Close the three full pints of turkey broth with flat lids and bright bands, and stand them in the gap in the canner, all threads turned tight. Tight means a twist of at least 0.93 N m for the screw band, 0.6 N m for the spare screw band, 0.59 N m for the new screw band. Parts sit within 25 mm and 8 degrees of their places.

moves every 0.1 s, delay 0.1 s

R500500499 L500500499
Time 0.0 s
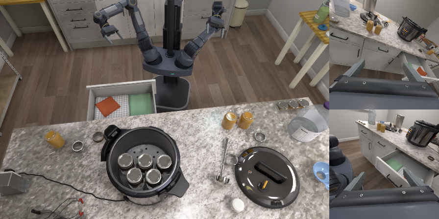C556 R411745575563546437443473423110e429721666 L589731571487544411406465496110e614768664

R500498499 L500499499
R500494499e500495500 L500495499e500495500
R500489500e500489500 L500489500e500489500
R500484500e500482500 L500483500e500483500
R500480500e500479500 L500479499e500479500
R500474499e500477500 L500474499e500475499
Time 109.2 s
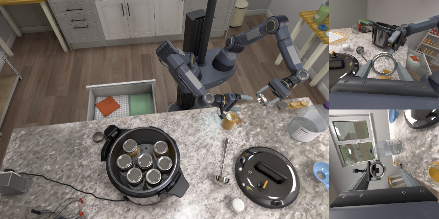C556 R609722412596526506474597500095e503672459 L632719419418540459450484585070e653666511

R546525521478490503496e518517473 L561488519523500453500
R550527524476489503500e523519471 L560486520523500454500
R549527524475488503500e529519472 L554486519521500457500
R550527525475488503500e535518475 L544488516518500465500
R551528525475487503500e541518477 L531491512513501475500
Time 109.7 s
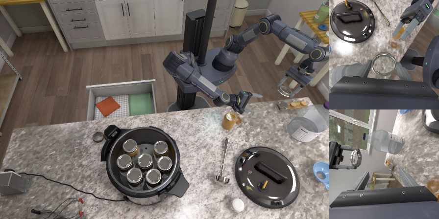C556 R632735423593534512473587459087e513680447 L663712428476596487440496580070e642666506

R549527524476487502500 L516496507507501487500
R549527524477487502500 L505498504503501495500
R550528525476486502500 L500500502
R550527524476485502500
R549527524477485501500
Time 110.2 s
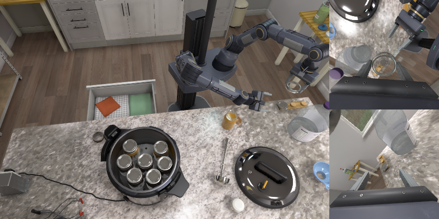C556 R658749435588544517486560421087e537689438 L671709431500600500440500580070e639669501

R548527523477485501500
R549528524477484500500
R549527523478484500500
R545525521480485500500 L499499501
R540522520481486500500
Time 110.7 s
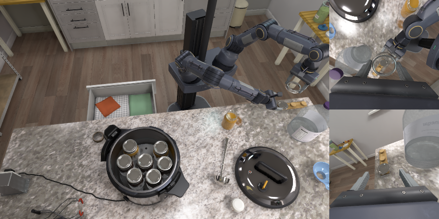C556 R684764447582553522511522403087e566697441 L671710431500600500440500580070e639669501

R531518515485489500500
R520511510491492500500
R510505505495496500500e512511503
R503501502e504506500
hold
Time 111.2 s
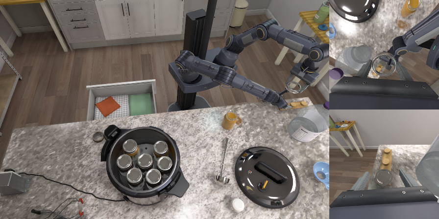C556 R698772454577559524529500404087e582704448 L672710431500600500440500580070e639669501

R499499500
R499499501
hold
hold
R498499500 L498500501
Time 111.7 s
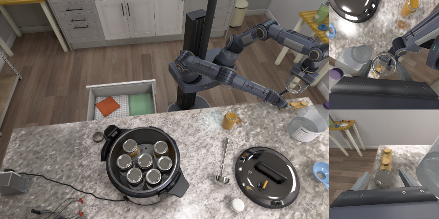C556 R699773454578559523529500404087e583704448 L672710431500600500440500580070e639669501

hold
R498499501
hold
hold
R501504502500500500497
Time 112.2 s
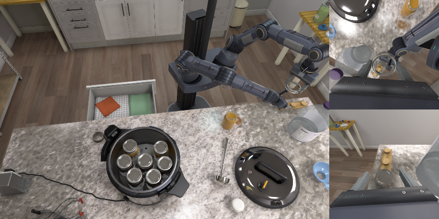C556 R698773454578558523529500404087e582704447 L671710431500600500440500580070e638669501

R504511503500500500496
R507519505
R508522506
R505519505500500499497
R502514503
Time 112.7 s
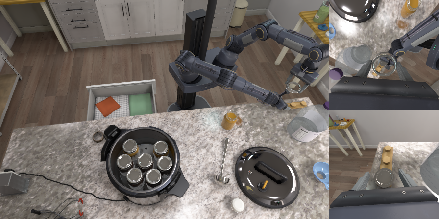C556 R701779456578559524529500404083e586709448 L671710431500600500440500580070e638669501

R499507500
R499501500
hold
R499499501500500500497
hold
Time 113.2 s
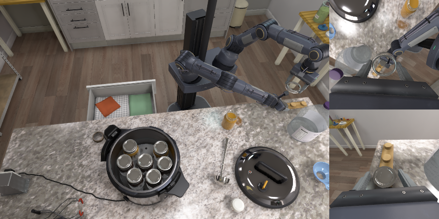C556 R702783456578558524529500404080e586713447 L671710431500600500440500580070e638669501

R499499501500500500497
hold
R499499501499500500497
hold
R499499500500500500497
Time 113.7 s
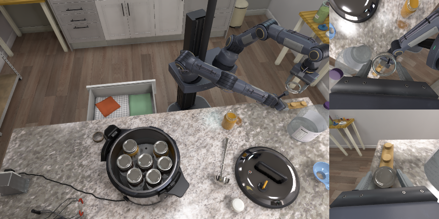C556 R702783456578558523529500404071e587713447 L671710431500600500440500580070e638669501

hold
R499499500500500500497
R499499501
R499499501500500500497
hold
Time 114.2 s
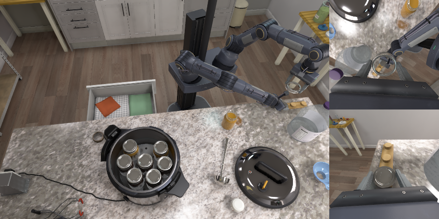C556 R702783456578558523529500404065e587713448 L671710431500600500440500580070e638669501

hold
hold
R499494501
R498487501
R494477502500501500500
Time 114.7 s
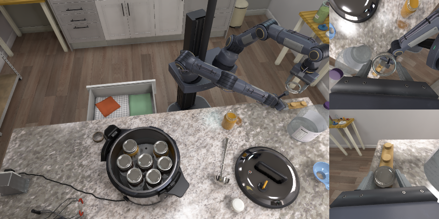C556 R702783456578558523529500404064e587712448 L671710431500600500440500580070e638669501

R488471503500502500500
R475471505500505500500 L498499501
R461473507500508500500
R450474509500510500500
R447474510500511500500 L498500501
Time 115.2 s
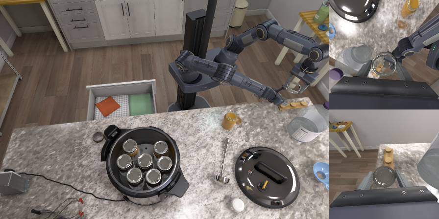C556 R692770458579558518522500402064e578697448 L671710431500600500440500580070e638669501

R446474510500511500500 L495503500500498500500
R446474510500511500500 L490507499500496500500
R446474509500511500500 L481514498500493499500
R444473509500511500500 L473522496500490499500
R444476505500510501500 L465528494500488500500e476498499
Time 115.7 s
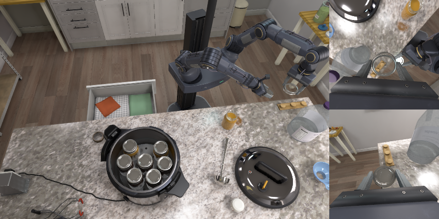C556 R665757462581558502502500400064e556674454 L668713430500600500436500577070e636668501

R443479499500509501500 L460534492500486500500
R444485491500507500500 L457536492500484500500
R444489484500506500500 L457536492500484500500
R449495478500504500500 L460534493500485500500
R454498476 L463531494500486500500
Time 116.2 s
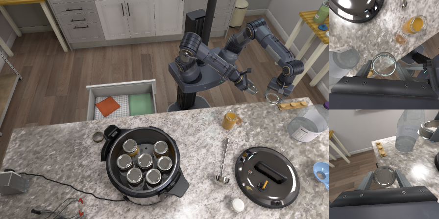C556 R636747460581558489487500401064e529663464 L648730426500600500419500558070e622668500

R458501473 L468528494499488500500
R461503472500500500500 L473523495499490501500
R461504471 L477519496499491501500
R459504468 L483514498500493500500
R456504466e453525503 L489509499500496500500
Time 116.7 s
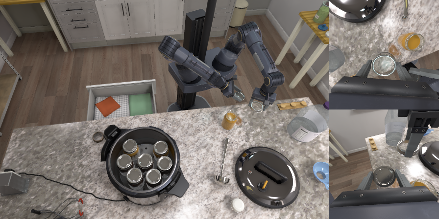C556 R614748446580558488486500401064e504669464 L632744422500600500408500540070e613671497

R454505465e455527505 L495504500
R453505464e459526508
R458504468e468522509
R465503474e476517508
R475503482e484512505 L501499502
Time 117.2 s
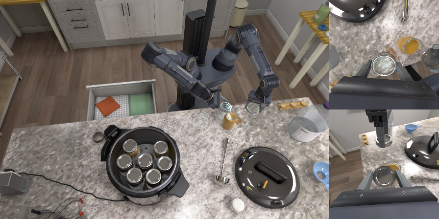C556 R591751427581558488486500401064e482681467 L628747422500600500407500536070e611672497

R484502489e491507503
R493501496e496503501
Re499501500
hold
hold
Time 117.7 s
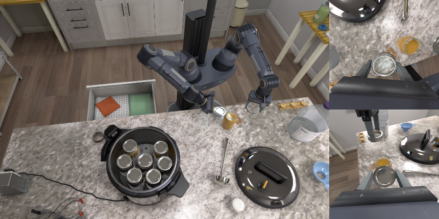C556 R583752421581558488485500401064e477685469 L628747422500600500407500536070e611672497

hold
hold
R502499502 L501499502
R503499502 L502499502
hold
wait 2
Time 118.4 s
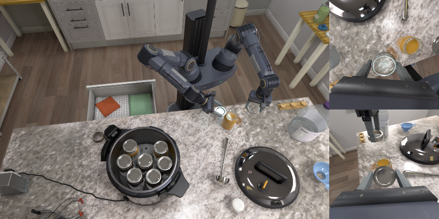C556 R584752422580558488485500401064e477685468 L629747422500600500407500536070e611672497

R505500501
R512502500
R521505499
R526507499
R527506499
R524505499
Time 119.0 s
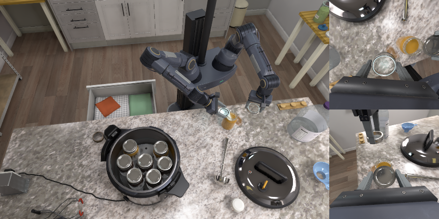C556 R591754421581558488486500401064e482685462 L629747422500600500407500536070e611672497

R519504499
R514503500
R512502500
R511502500
R508502500
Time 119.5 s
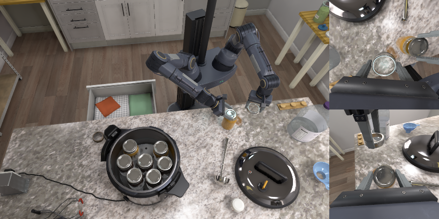C556 R600756420581558488486500401064e490685455 L629747422500600500407500536070e611672497

R504502501500500501521
R501501501
hold
hold
hold
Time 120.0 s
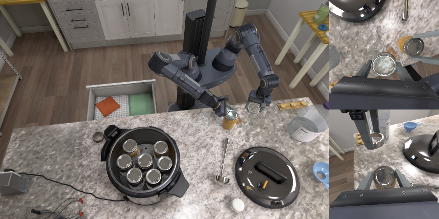C556 R602757419580559488485500401064e492685454 L629747422500600500407500536070e611672497

hold
hold
hold
R501505502499500497519 L496499501500499500490
R501512501498500493500 L489500501
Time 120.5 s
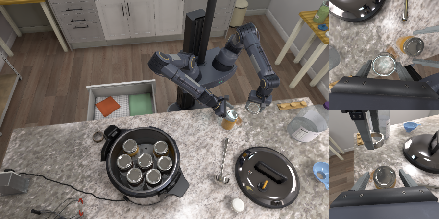C556 R602757419580559488485500401085e492685454 L629747422500600500407500536070e611672497

R502522501498500487500 L479501500500499500500
R503529501498500483500 L469501499500498500500
R505530500497501482500 L459502498500497500500
R507529499497501482500 L453503498500497500500
R508521500498500486500 L458504499500497500500
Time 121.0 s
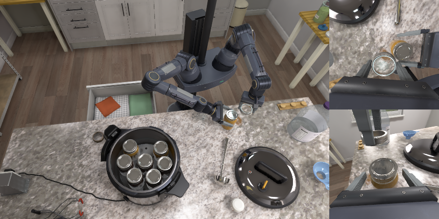C556 R603769419591539486485500401104e480717446 L616748421500600500406500533069e605673497

R507515501499500491460 L466505500
R504507501499500496460 L480507501
R502502502499500499460 L492509501499499501500
L499506501
R500499501500500500500 L500502501500500500500
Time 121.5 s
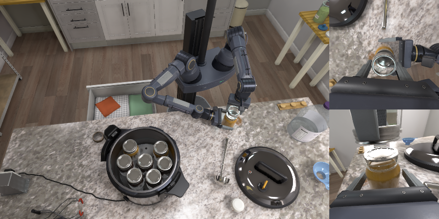C556 R606776419596525485485500401104e477743447 L601751420500600500405500530069e598676497

R500500501500500500460
R500500501500500500460
R500500502500500500490 L501499502
R500500501500500500490
R501500501500500500490
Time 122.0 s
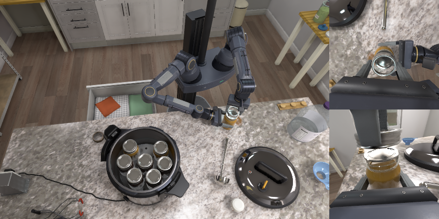C556 R606776419596525485485500401076e477743447 L601752420500600500405500530069e598676496

hold
hold
L501502502494500501500
L500506503489500502500
R500500502 L500508505486500503500
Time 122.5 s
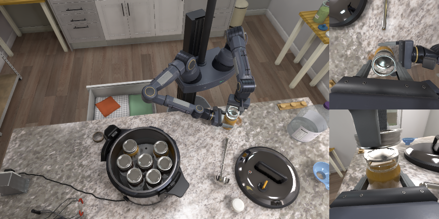C556 R606776419596524486485500401076e477743447 L601753420500600498405500530069e598675498

L500509504486500503500
L501508503490500501500
L500506502496500500500
L500504500
L500502499
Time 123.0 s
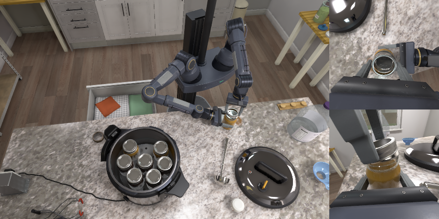C556 R606776419596525485485500401076e477743447 L601757421497598479405503530069e597669505

L501502499
L501503499
L501504499502500499500
L501505499504500499500
L501506500506500498500
